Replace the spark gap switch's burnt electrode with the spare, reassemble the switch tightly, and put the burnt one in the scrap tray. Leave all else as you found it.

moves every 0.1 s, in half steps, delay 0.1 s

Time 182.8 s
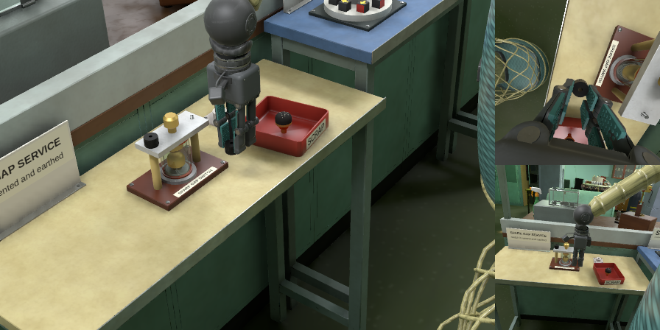C535 R486704560499600500422500563024e548580641

R439456556
R443478552
R452492541
R469498526
R486500512
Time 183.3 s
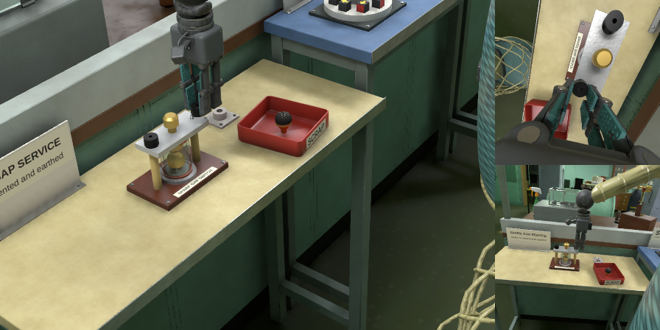C535 R471696573500600499422500563024e550582645

R495500504
hold
hold
hold
hold
R500504500
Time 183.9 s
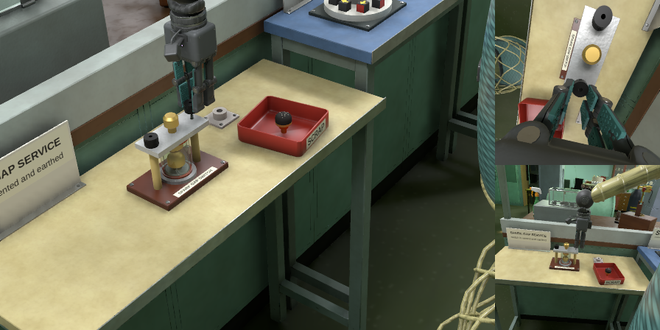C535 R470696574500600500422500563024e550583645

R498510501
R500514500
R500516500
R499512498
R499508498500508500500
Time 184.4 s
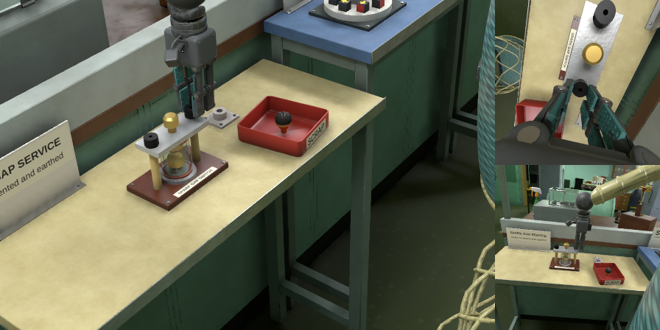C535 R470699574500600500422500563024e549584645

R503506497500542500500
R505506491500580500500
R506506489499598498500
R504506488497604499500e492460460
R501506487497606499500
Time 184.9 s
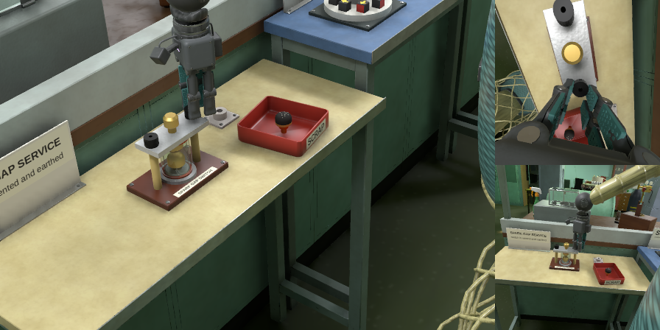C535 R471699572499600500481500598024e548576638

R498506486499606498500
R495506487497606499500
R493506488497608499500
R489506489497610499500
R487506490498610501500e487460432
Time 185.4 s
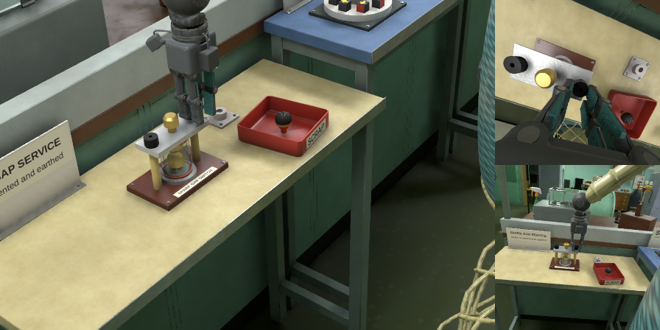C535 R470699569500600500574500567024e545565624

R489502494498582501500e493468447
R495496498498538501500
R498492501
hold
R500492500
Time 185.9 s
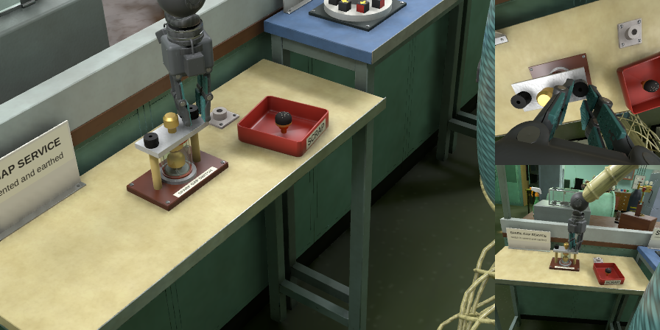C535 R469699568500600500594500535024e545561617

hold
R500492500501500502510
R503494501501470502506
R509500505501426502500
R511508511500400500500
R510506513502392499500
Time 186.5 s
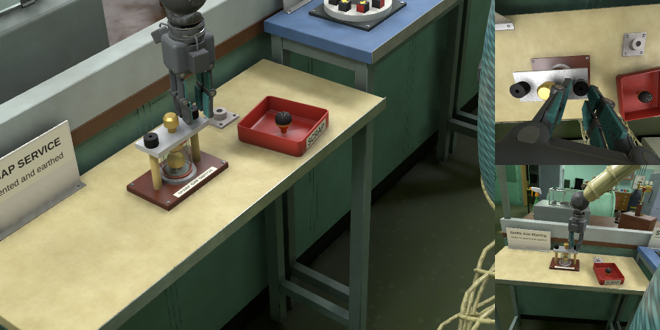C535 R470699569500600500574500567030e546566626

R507502512502392499500e510540554
R506500508500394500500e510538550
R502500510500396500500
R499502513500396500500
R495500515501398502500
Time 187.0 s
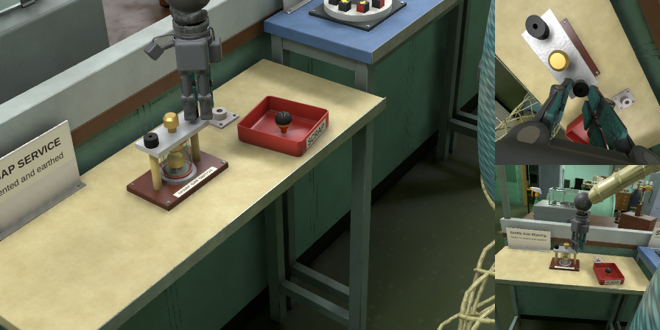C535 R471699572500600500481500598030e548578640

R494500511501400502500
R492500508502400499500
R490500506502400499500
R489502505500402500500
R488500503501402502500
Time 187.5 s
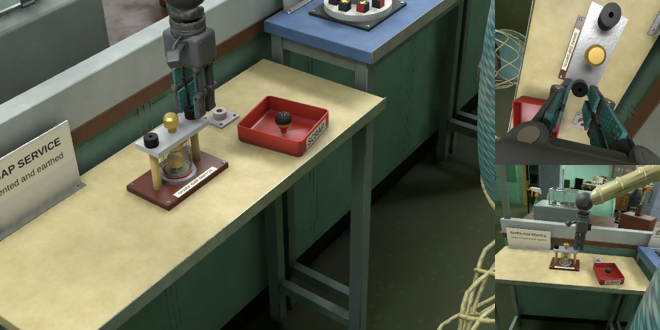C535 R469699575500600500408500540030e549589647

R487500501501400502500
R488500498502400499500
R490502496502400499500
R488500492500402500500
R490500491501402502500
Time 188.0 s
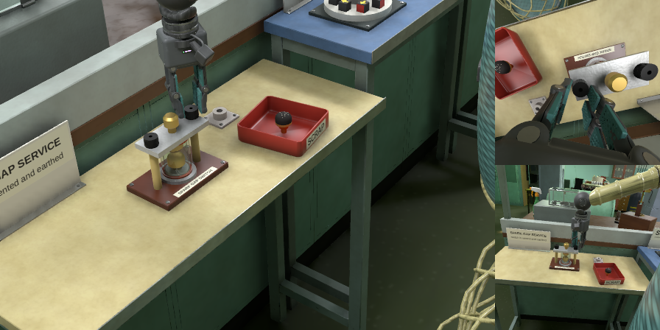C535 R466699574500600500414500448030e548597650

R492500490501400502500
R495500489502398499500
R497500493502430499470
R500500500500510500500
R505500507498576501500
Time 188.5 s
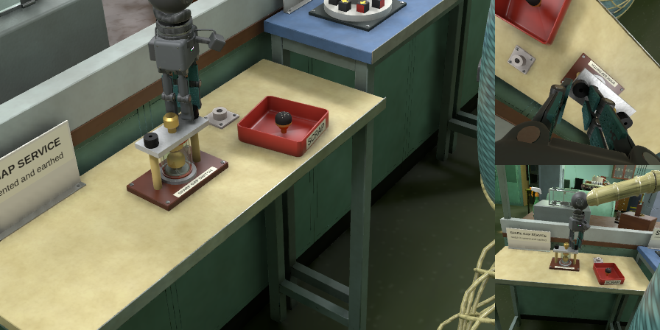C535 R464699572500600500474500403028e546602650

R509498511498600501500
R510498509500602500500
R511498506500602500500
R513498505498600501500
R512498504500598500500
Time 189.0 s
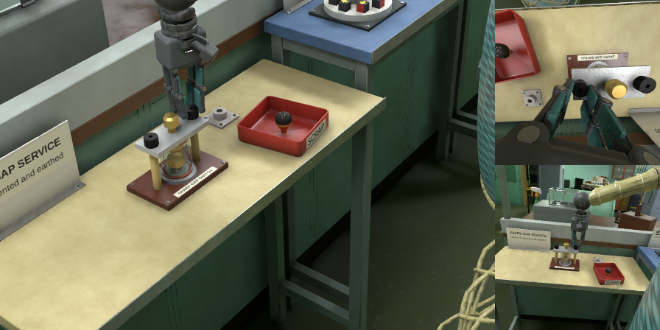C535 R466699575500600500406500465024e549594650

R513498501499598498500e504466488
R512498497497600499500e504460483
R513498495498600501500e503460481
R510498494500600500500e501466480
R510498492499598498500e497468477
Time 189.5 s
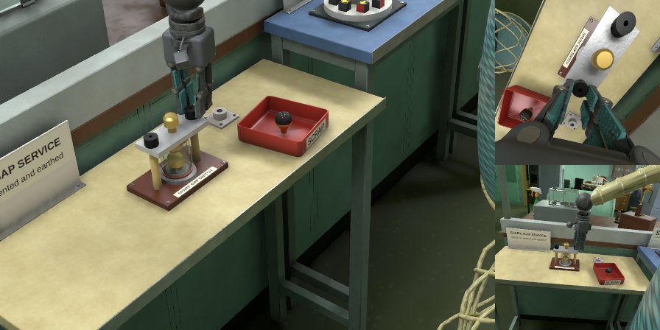C535 R470699574499600500417499556024e549584645

R506498489497598499500
R505498487497602499500
R503498486497604499500
R501498487497604499500
R496498486498604501500
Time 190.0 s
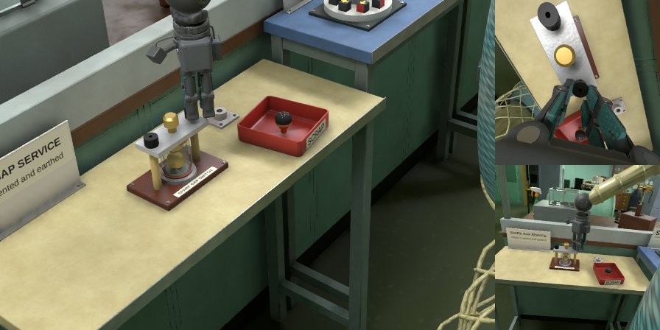C535 R471700571500600501500499600024e547574635

R495498487498606501500e492456449
R493498488498608501500e492454443
R490498491498610501500e493456440
R489498494499602503500
R492498497499562503500
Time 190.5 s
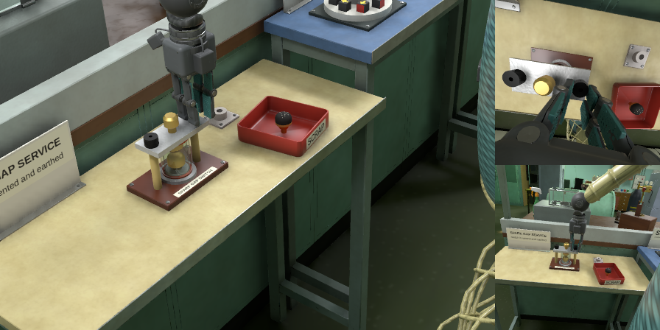C535 R470700569501600500580499560024e545565623

R497498499501520502500
R500498500501502502500
hold
R501498502501492502510
R506498504501454502506
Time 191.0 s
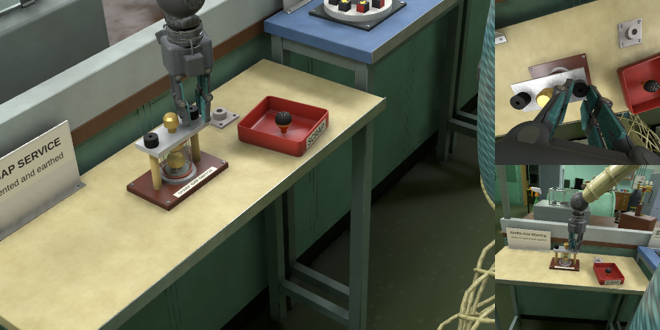C535 R469700568501600500593499536024e544563618

R509498507501412502500
R510498509501394502500
R507498512501390502500
R507500512500392500500e512540556
R505502511500396500500
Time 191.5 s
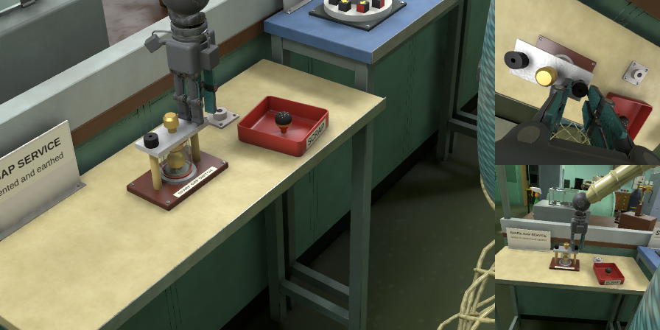C535 R471699570500600500542500591030e547571631

R500500511500396500500
R497500514500396500500
R495500513500398500500
R493500509501400502500
R492500508501402502500
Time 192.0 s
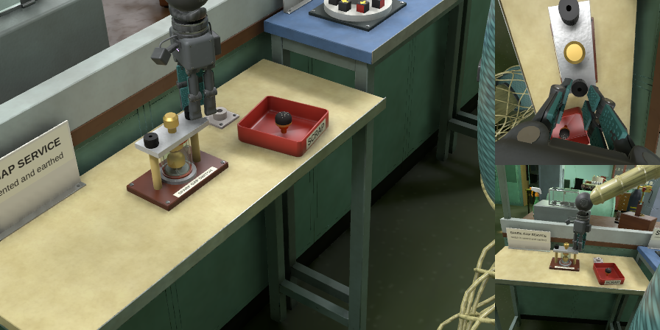C535 R470699574500600500439500579030e549584645

R492500506502400499500
R489500505502400499500
R486502502500402500500
R487500499500402500500
R490500498501400502500
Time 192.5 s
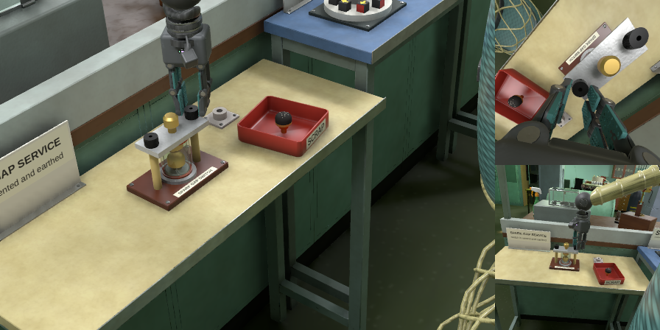C535 R467699575500600500400500506030e549592649

R489500494501400502500
R489502494502400499500
R490500491502400499500
R493500488500400500500
R495500489501400502470
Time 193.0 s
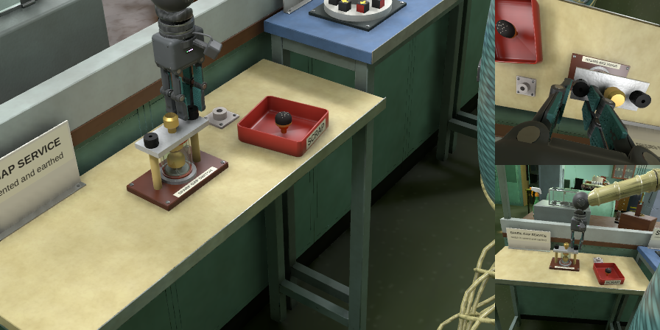C535 R464699573500600500446500416030e547601651

R498500496501460502500
R502500506500544500500
R506500510500592500500
R509500511500602500500
R510500509499600498500
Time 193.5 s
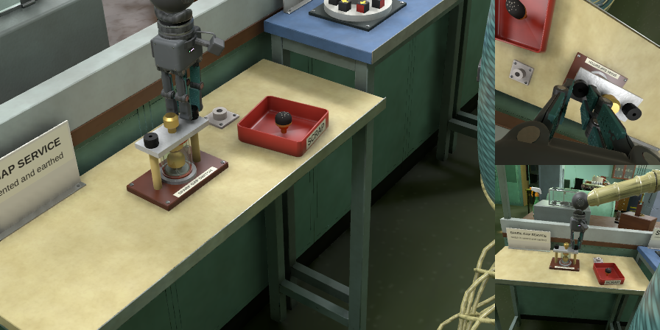C535 R465699574500600500435500424024e548599650

R511500506497600499500
R513498505498602501500
R513498501500600500500e505462487
R513498499500598500500
R512498497500600500500
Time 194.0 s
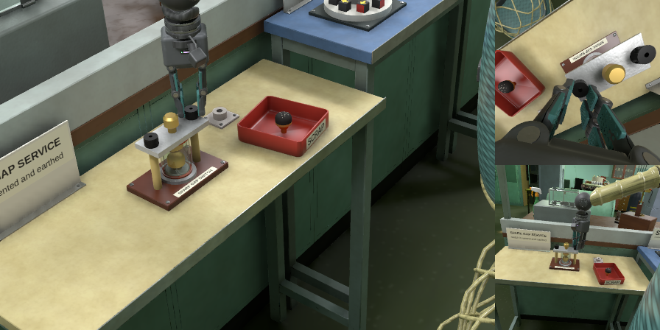C535 R467700575500600500400500500024e549592649

R511498495499600498500
R510498494497598499500
R509498490498598501500
R506498489499600498500
R504498488497602499500
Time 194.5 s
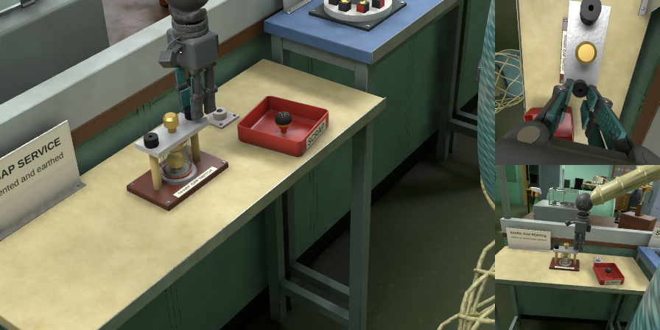C535 R471700573499600500450499587024e548581642

R503498486498604501500
R499498487498604501500e491456456
R496498486498606501500e491456452
R495498487498608501500e492458449
R491498489498608501500e492458445
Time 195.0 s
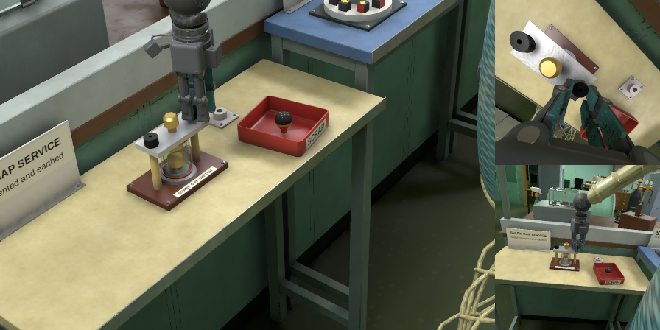C535 R471700570500600501547499588024e546569629

R490498491498608501500e492458443
R491498493498588501500e493466451
R495498498499544503500e498482475
hold
hold
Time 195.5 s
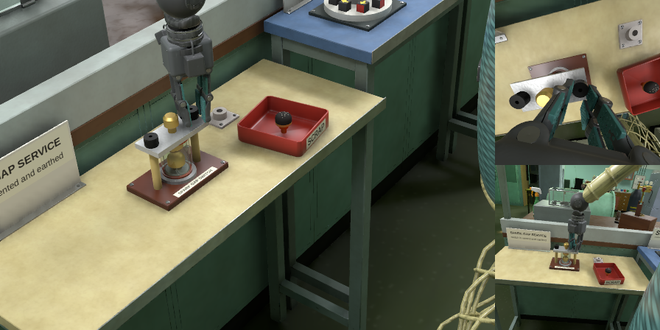C535 R469700568501600500594500535024e544563619

hold
R505498502501454502510
R511498506501406502506
R511500511501390502500
R507502512501392502500
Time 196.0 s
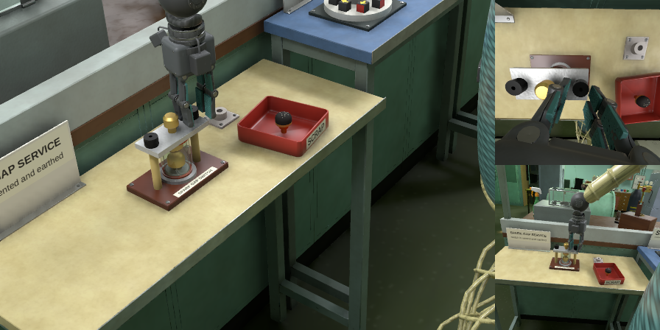C535 R470699569500600500576500566033e545567625

R505502511500394500500
R505500511500396500500e510538546
R502500514500396500500
R498500512500396500500
R496502510503398501500
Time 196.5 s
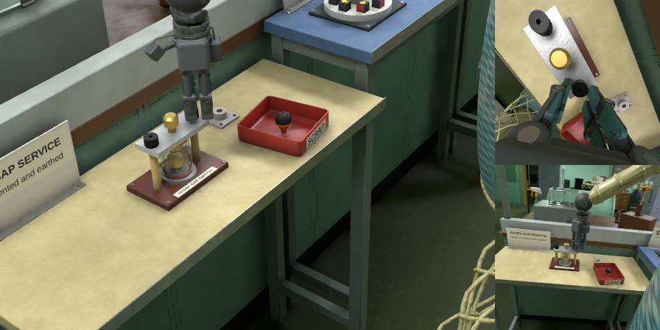C535 R471699573500600500473500596030e549581642

R493500509503400501500
R490498508500400500500
R490500506500402500500
R490502506502402499500
R488500503502400499500
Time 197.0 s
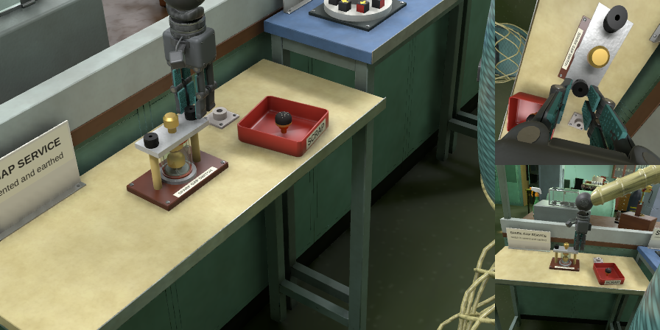C535 R469699575500600500406500533030e549591648

R487500499501400502500
R488500496501400502500
R489500494500402500500
R489500494502402499500
R490500491502400499500
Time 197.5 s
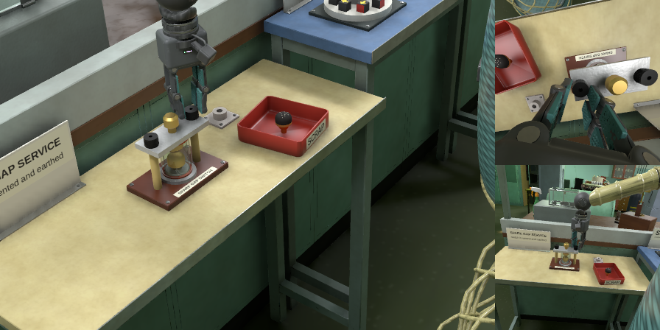C535 R465699574500600500418500442030e548598650

R493500488500398500500
R495500489501400502470
R498500496501460502500
R504500505500546500500
R506500510500592500500
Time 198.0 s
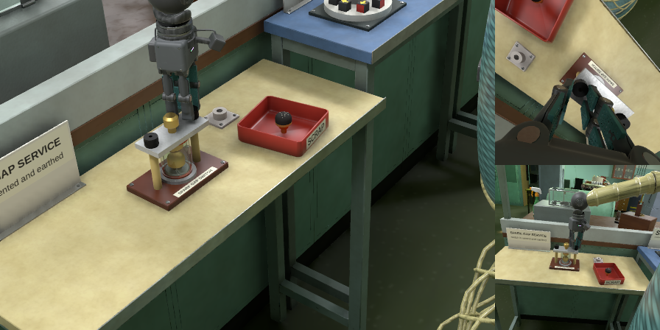C535 R464699572500600500473500404025e547602651

R508500510499600498500
R510500509497600499500
R511500506500600500500
R512500504500600500500
R513500501498600501500
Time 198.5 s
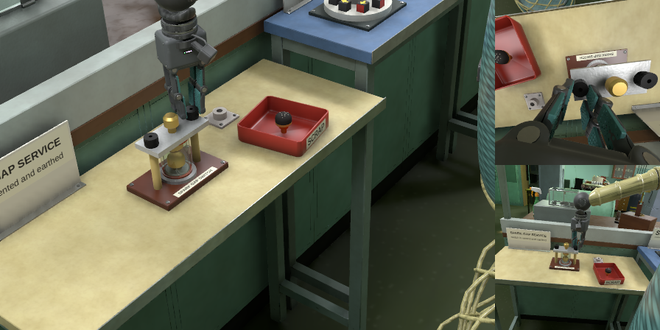C535 R466700575500600500404500472024e549594650

R513500499498598501500
R512500497498598501500
R512500493500600500500
R510500492499600498500e499462477
R509500490497598499500
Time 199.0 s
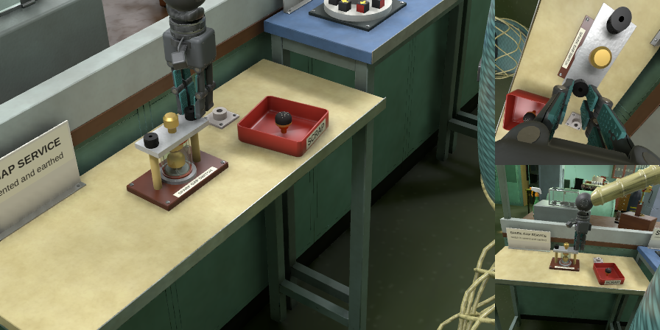C535 R470700574500600500416499555024e549588647

R506500489498600501500
R504500488497602499500
R501500487497604499500
R498500486497604499500
R496500486497606499500
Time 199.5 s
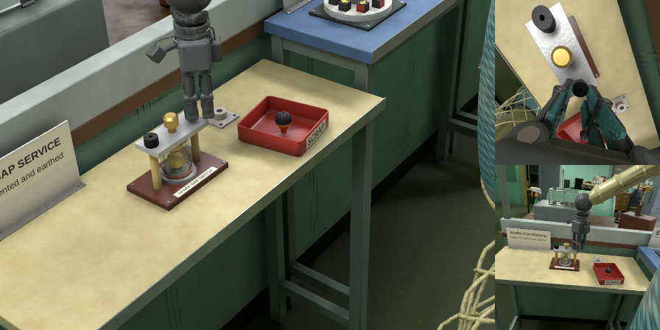C535 R471700571500600500498500600024e548577638

R493500488498608501500e490458450
R491500489498608501500e490456446
R488500492498608501500e490460444
R490500496498588501500e493468453
R495500498498544501500
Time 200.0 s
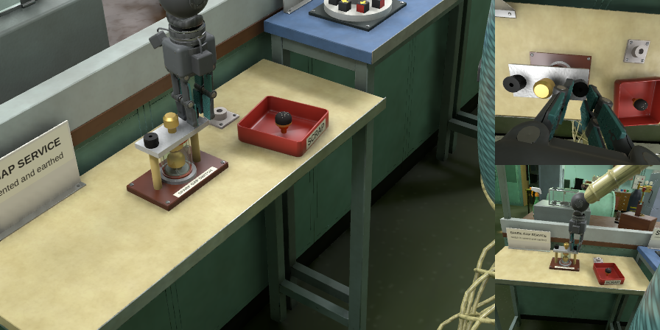C535 R469700568501600500589499546024e544565621

R498500501
hold
R501500502501500502500
hold
hold
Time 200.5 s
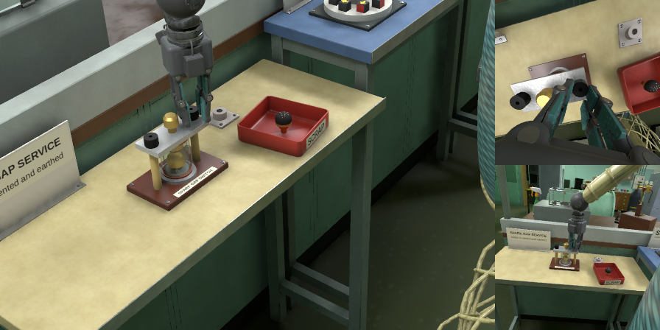C535 R469700568501600500594499535024e544564620

R506500504501452502510
R509500507501406502506
R511500511500392500500
R509500511500392500500
R504500509500392500500
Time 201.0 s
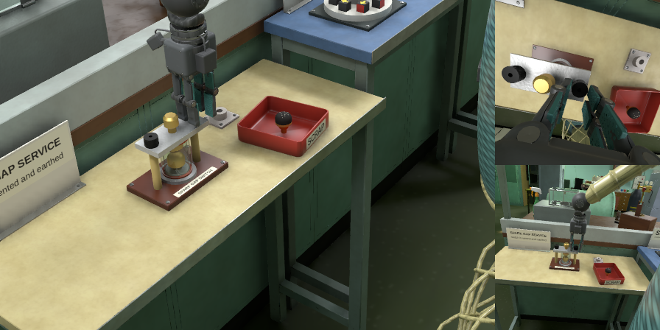C535 R471700570500600500552500586031e547573633

R502500510501396502500e509538544
R501500513501396502500e510534539
R499500513500396500500e508538536
R495500513500398500500
R493502509502400499500
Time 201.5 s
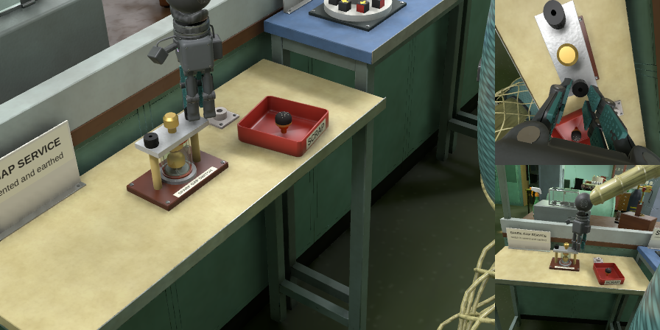C535 R471700573500600500455500589031e549583644

R490500508502400499500
R491500504500400500500
R489500505501402502500
R489500505501402502500
R487500499500402500500
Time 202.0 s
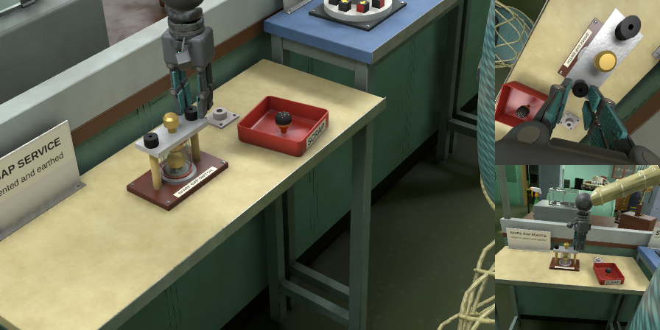C535 R468700575500600500401500515031e549593650

R488500496502402499500
R489500494503400501500
R489500494501400502500
R490500491500400500500
R494500490502400499500
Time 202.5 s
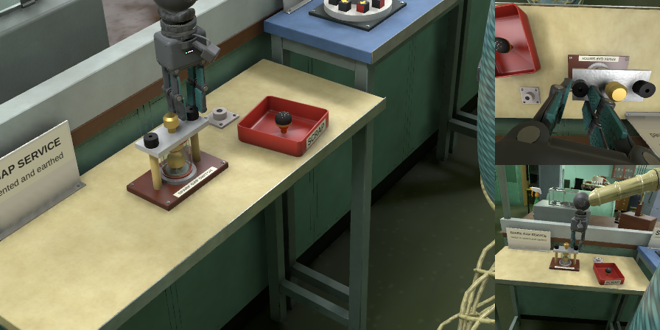C535 R465700574500600500431500428031e547600651

R495500489503400501470
R498500494500460500500
R504500505500546500500
R506500510500592500500
R509500511498602501500
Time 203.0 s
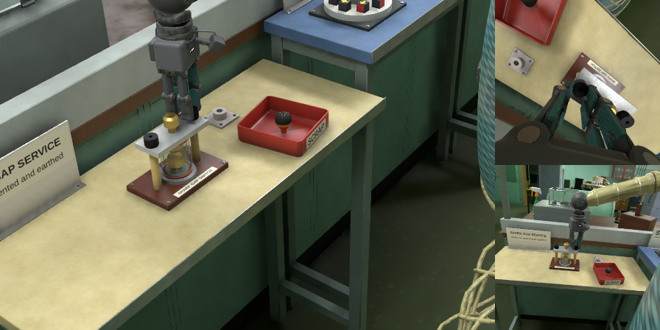C535 R464700573500600500451500413024e547601651

R510500509498602501500
R511500506499600498500
R512500504497600499500
R513500501497598499500
R513500499500598500500
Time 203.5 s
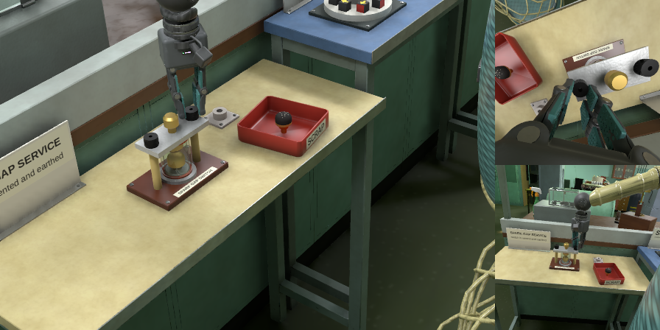C535 R467700575500600500400500491024e549593649

R512500497500600500500
R511500495498600501500
R510500492498600501500
R509500490497600499500
R506500489497600499500
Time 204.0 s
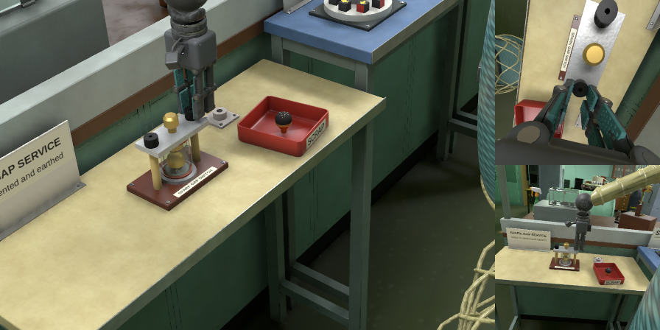C535 R470700574500600500435500576024e549585645

R504500488497602499500
R501500487497604499500e491458463
R499500487497604499500e491458458
R496500486497604499500
R493500488498608501500
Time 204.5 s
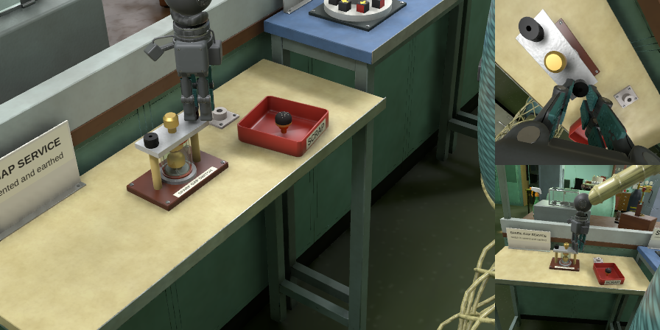C535 R471700570500600500528500596024e547573634

R491500489498608501500
R488500492498610501500
R490500496498588501500
R495500498498544501500
hold
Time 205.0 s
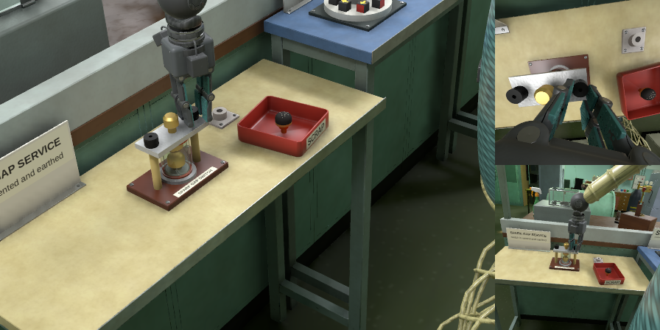C535 R469700568500600500593500537024e544566622

hold
R506500504501454502510
R509500507501408502506
R511500511500392500500e511538558
R509500511500390500500e511540554
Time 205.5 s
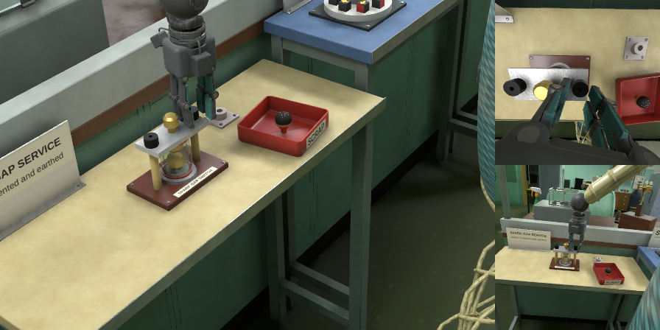C535 R470700569500600501576500565030e545569628

R506500510500392500500e512540551
R503500512500394500500
R499498513500396500500
R497502514500396500500
R496500510503398501500
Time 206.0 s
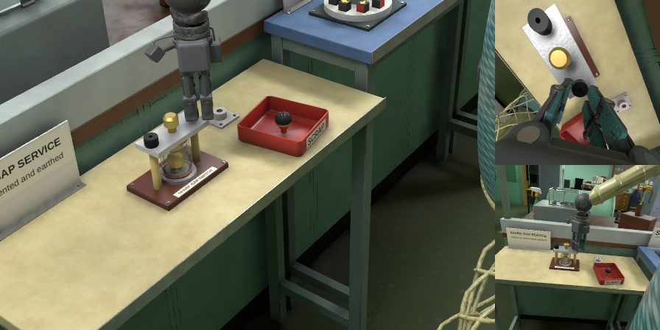C535 R471700573500600500473500596030e549583643

R493500509503400501500
R492500508500402500500
R490500506500402500500
R489500505500400500500
R487500501502400499500
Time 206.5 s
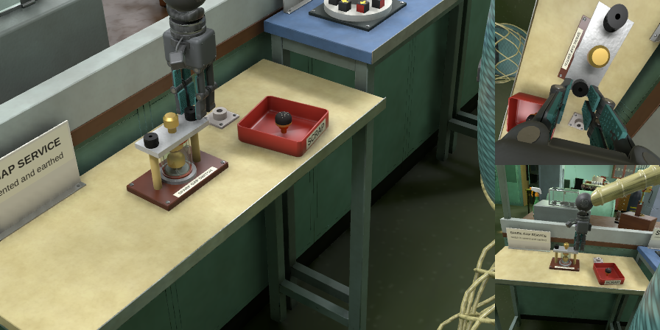C535 R469700575500600500406500534030e549592649

R487502499503400501500
R488500496501400502500
R490500496500402500500
R489498494500402500500
R490500491502402499500
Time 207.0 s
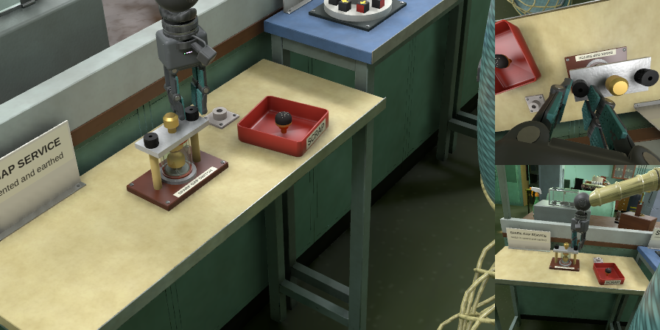C535 R466700575500600500413500450030e548598651

R494500490503398501500
R495502487501400502470
R500500494500460500500
R502500506500544500500
R506500510500592500500
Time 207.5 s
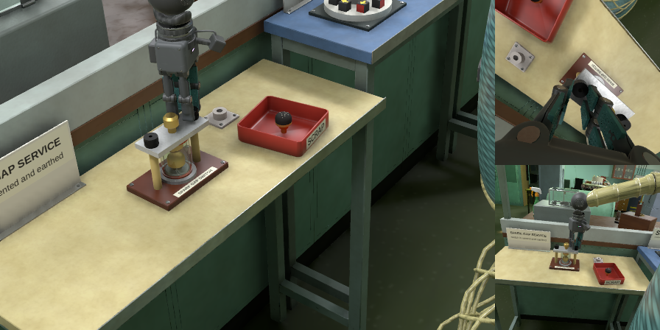C535 R464700572500600500468500405025e547602651

R509500511500602500500
R510498509498602501500
R511498506498600501500
R513498505498600501500
R512498502498600501500
